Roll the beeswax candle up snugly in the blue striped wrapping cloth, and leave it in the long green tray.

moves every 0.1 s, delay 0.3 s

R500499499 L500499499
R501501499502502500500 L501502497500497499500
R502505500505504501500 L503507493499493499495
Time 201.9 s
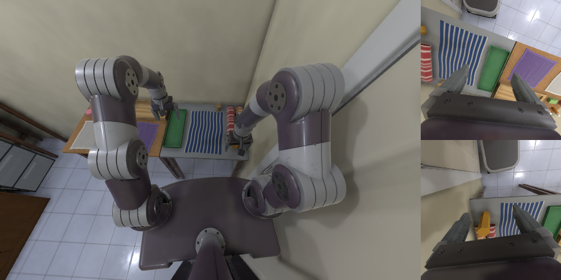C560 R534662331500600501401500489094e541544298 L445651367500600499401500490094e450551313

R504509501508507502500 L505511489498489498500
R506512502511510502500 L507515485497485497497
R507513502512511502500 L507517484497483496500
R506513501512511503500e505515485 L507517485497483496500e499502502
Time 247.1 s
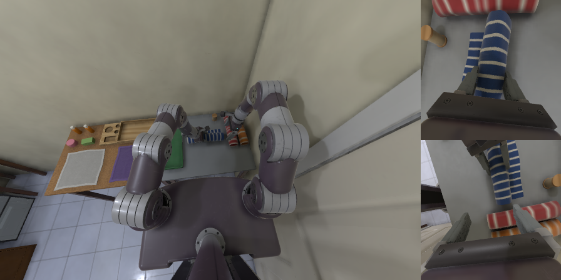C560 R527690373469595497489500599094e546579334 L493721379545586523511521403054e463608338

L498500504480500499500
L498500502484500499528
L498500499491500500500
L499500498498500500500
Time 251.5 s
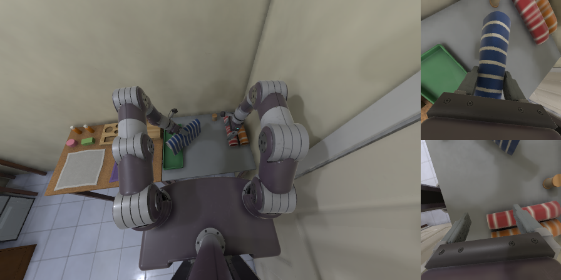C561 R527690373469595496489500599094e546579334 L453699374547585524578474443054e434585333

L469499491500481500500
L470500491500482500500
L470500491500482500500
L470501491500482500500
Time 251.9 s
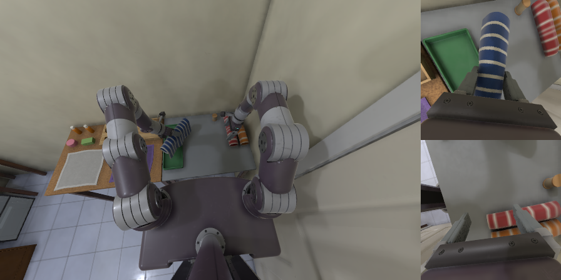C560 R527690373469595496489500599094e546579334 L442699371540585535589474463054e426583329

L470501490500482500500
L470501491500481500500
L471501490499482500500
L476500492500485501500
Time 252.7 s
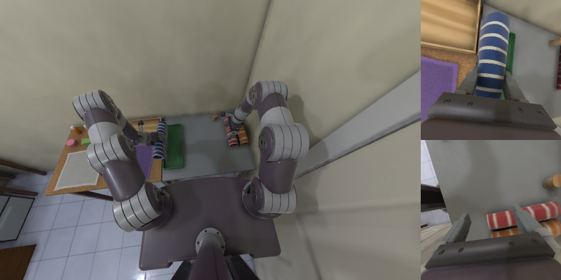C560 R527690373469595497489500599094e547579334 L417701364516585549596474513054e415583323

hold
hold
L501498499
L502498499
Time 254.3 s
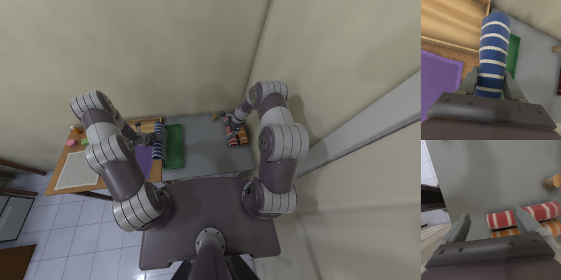C560 R527690373469595497489500599094e546579334 L416701363516585549595474514054e414583323

L518517502
L522515502
L524513502
L523512501
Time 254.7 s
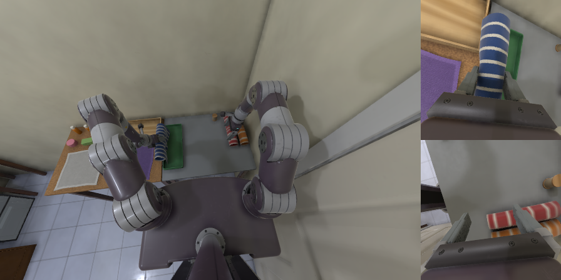C560 R527690373469595497489500599094e547579334 L421709364516585549595474514054e417590326

L522511501
L521510502
L520510501
L517507501
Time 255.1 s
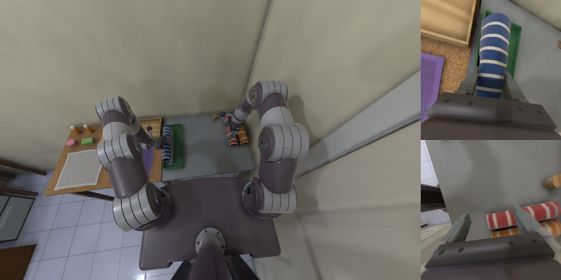C560 R527690373469595497489500599094e546579334 L429715365516586549595474514054e424596331

L515505501
L509502500
hold
hold
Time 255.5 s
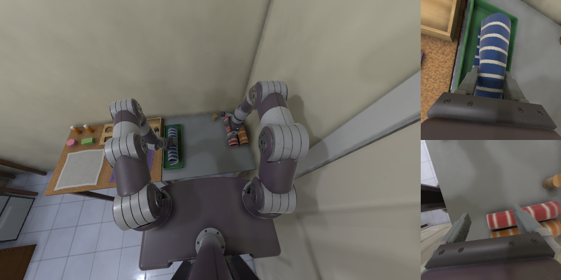C560 R527690373469595497489500599094e546579334 L437719367516585550595474514054e430600333

hold
L501500499500500500528
hold
hold
hold
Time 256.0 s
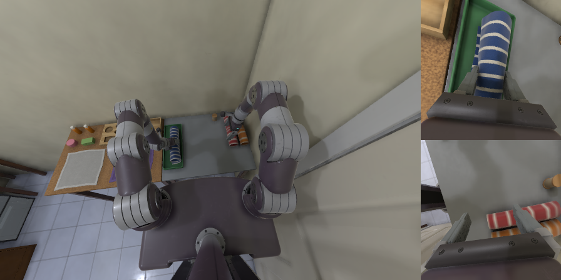C560 R527690373469595497489500599094e546579334 L438720367516585550595474514072e430601334

L500498499
L498492496
L496484492
L494476488
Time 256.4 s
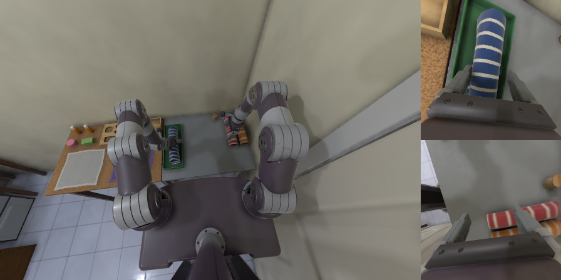C560 R527690373469595497489500599094e546579334 L438720367516585550595474514082e430601334

L493471487500500500505
L495466487
L497461488500500500505
L498456489
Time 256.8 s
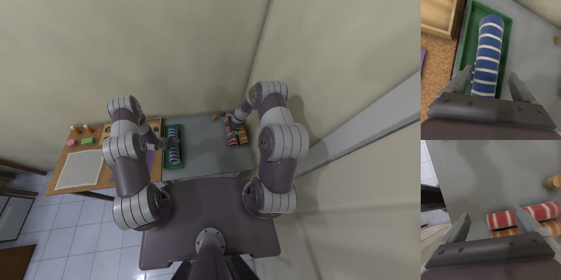C560 R527690373469595496489500599094e546579334 L436709362516585550595474514087e428592331

L500455490
L500461491
L500471493
L500483496
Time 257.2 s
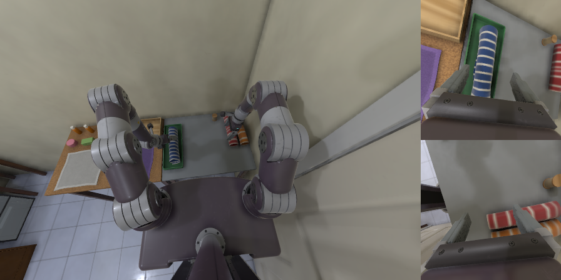C560 R527690373469595496489500599094e546579334 L435693359515585550596474515092e428574324

hold
hold
hold
hold
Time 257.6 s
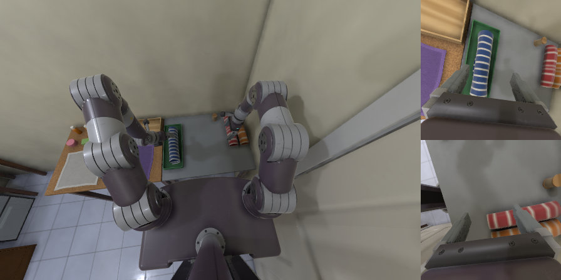C560 R527690373469595497489500599094e546579334 L435685357516585550595474514092e429567320

hold
hold
hold
hold
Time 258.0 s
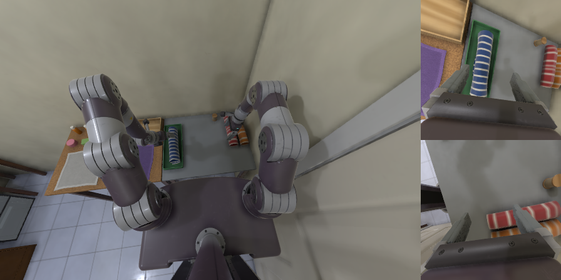C560 R527690373469595497489500599094e546579334 L435685357516585550595474514092e429567320

hold
hold
hold
hold
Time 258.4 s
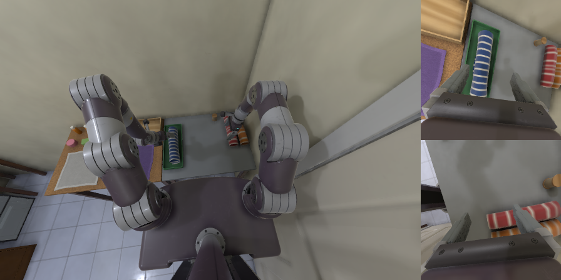C560 R527690373469595497489500599094e546579334 L435685357516585550595474514092e429567320

done
